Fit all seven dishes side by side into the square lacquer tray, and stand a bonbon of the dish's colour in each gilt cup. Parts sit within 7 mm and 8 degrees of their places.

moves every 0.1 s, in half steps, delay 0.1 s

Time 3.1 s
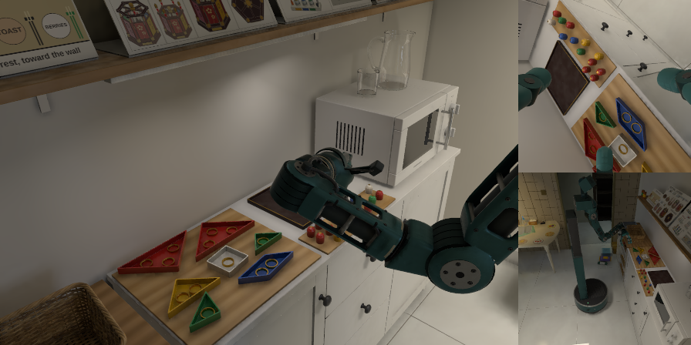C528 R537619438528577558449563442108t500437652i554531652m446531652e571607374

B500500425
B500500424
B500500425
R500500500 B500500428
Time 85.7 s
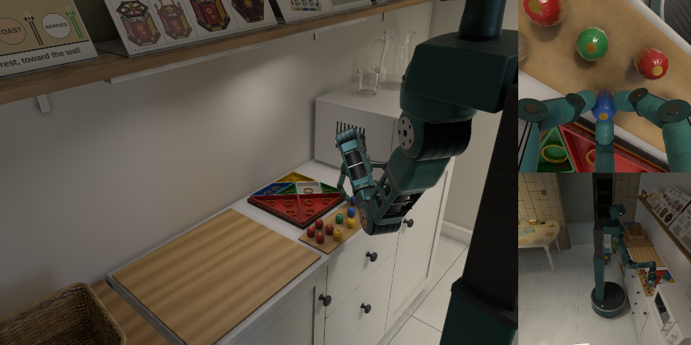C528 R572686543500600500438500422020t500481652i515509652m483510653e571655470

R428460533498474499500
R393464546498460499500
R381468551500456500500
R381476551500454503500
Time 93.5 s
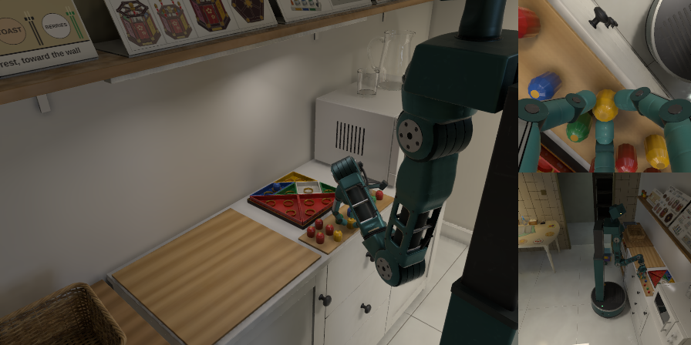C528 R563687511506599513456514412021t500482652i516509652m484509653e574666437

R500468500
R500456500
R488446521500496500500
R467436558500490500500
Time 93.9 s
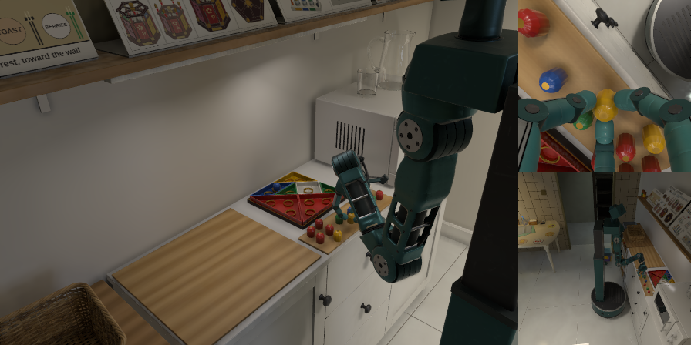C528 R563679512506599513456514411021t500482652i516509652m484509653e571665444

R448442590497482500500t500507497i491495496m510494495
R439460606497478500500
R437478612500478500500t500508496m511493494
R435488615502476501500i490494495m512493494
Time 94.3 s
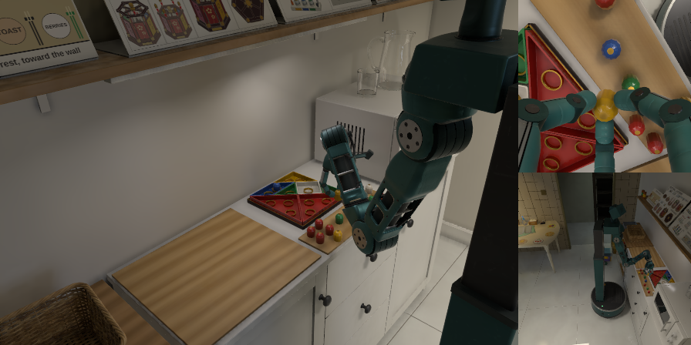C528 R551668532505599512468513406021t500482652i516509652m484509653e562657466

R433496614502476501500t500509497i489494495m512492494
R433502614502476501500
R434508612503476503500
R437516609503478503500
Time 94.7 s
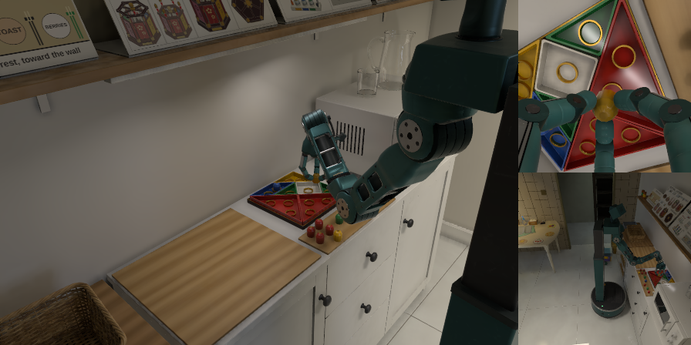C528 R537668556503599512485512402020t500482653i516509652m484509653e555644482

R445522600504480501500
R451524587504482501500
R458528572503484503500
R465534560503488503500
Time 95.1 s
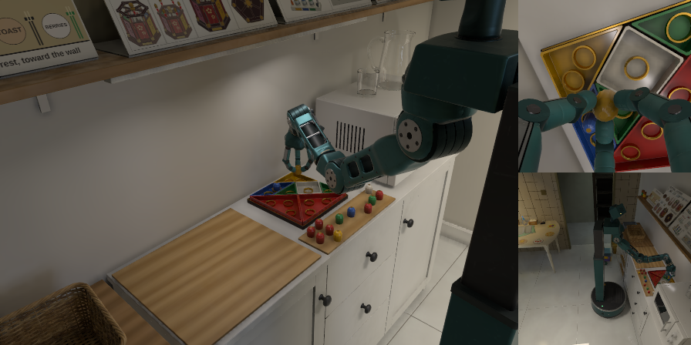C528 R525672577501599513500513401020t500482653i516509652m484509653e550630494

R477536543502492501500
R488530524502496501500
R495522509503498503500
R499512502
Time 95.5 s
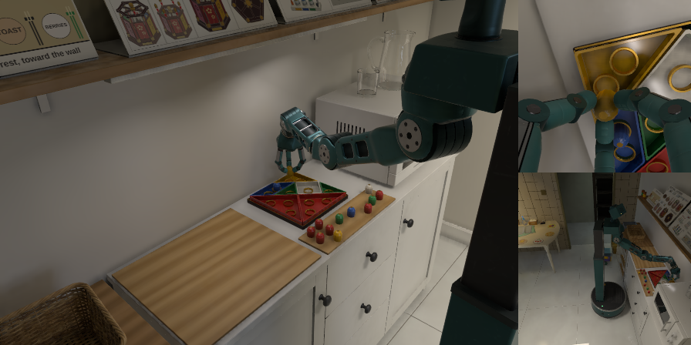C528 R521678585500599513505513401020t500482653i516509652m484509653e548621499

hold
hold
R500520500
R500536500
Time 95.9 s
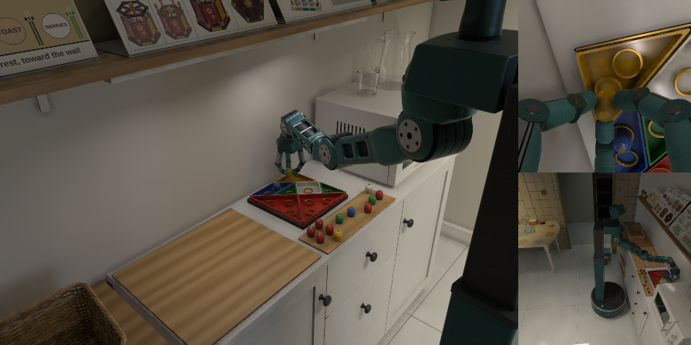C528 R521679585499599514505514401020t500482653i516509652m484509653e548622499

R500536500501500498500
R502526501
R500514500
hold
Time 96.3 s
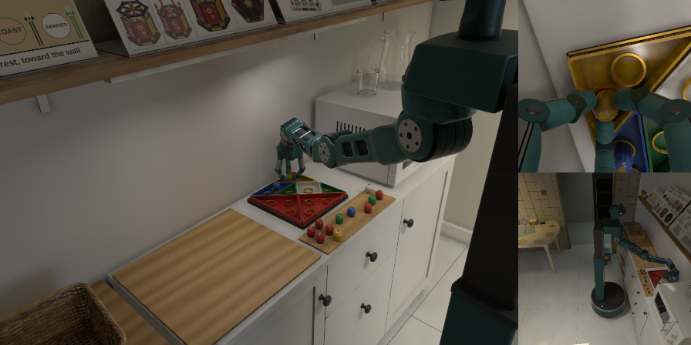C528 R521686585500599514505514401020t500482653i516509652m484509653e548620499

R500500500
hold
R500500500t500507496i492495496m509494495
Rt500502499i497498499m503498499
Rt500499500i501500500m499500500
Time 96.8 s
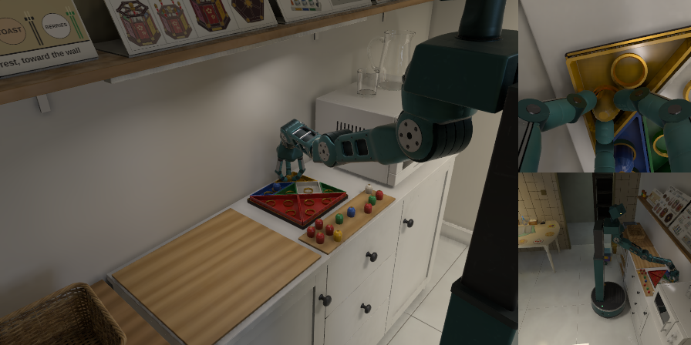C528 R521687585499599514505514401021t500482653i516509652m483510653e548620499

Rt500499500i501501500m499501500
Rt500498500i502501500m499501500
Rt500498500i502501500m498501500
Rt500494500i504503500m496503500
hold
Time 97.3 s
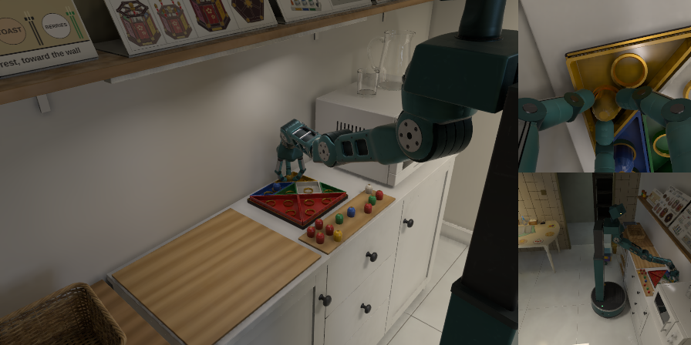C528 R521687585500599514505514401027t500479653i519511653m481511653e548620499

Rt500495500i502501500m497501499
Rt500495500
R499498502
R499490502t500496501
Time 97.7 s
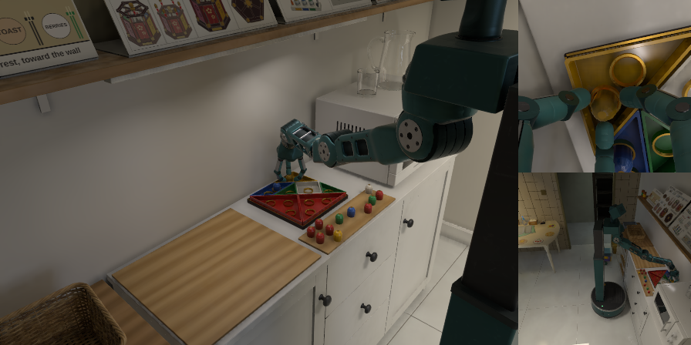C528 R521686585500599514505514401034t500476651i522513653m478513652e548620499

R499480502
R501472498t500501500
R502464494t500502500
R505472473497500500500
